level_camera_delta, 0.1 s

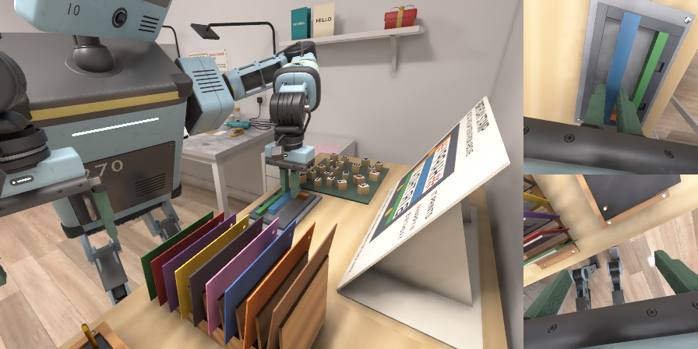R -278 205 259, 0 100 0, -74 0 -67, 110. L 51 308 567, -1 100 0, -82 -1 58, 15. Base. Camera 366, -3 41 91, 100 7 0

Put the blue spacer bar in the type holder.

R500500500 L499500501500500500492
